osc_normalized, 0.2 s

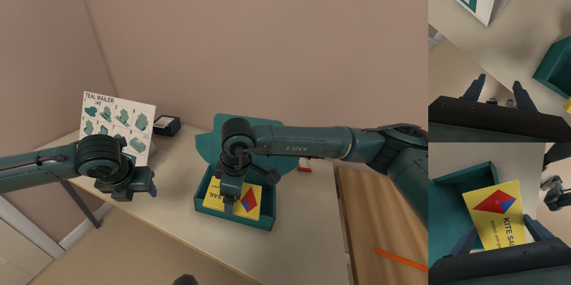R 405 -108 137, 11 -5 -99, -90 41 -13, 97. L 443 145 140, 35 -4 -94, -10 -99 0, 60. Base. Camera 116 -13 527, 81 -12 -58, -14 -99 0

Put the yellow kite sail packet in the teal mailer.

[0.228, -0.100, -0.047, 0.001, -0.007, -0.006, -0.66, 0.000, 0.000, 0.000, 0.000, 0.000, 0.000, -0.09, 0.000, 0.000, 0.000]
